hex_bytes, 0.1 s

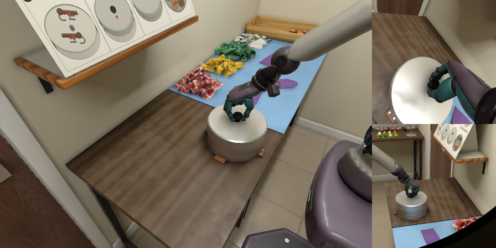R 164 501 581, 5 100 -2, -97 5 25, 18, tips 15 26 124, 24 59 126, 6 60 124, -10 43 56, -22 42 51. Base. Camera 1465, -2 67 74, 100 3 0

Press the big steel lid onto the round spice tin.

80380483E800800800F7D800800800800800800800800800800800800800800800800800800
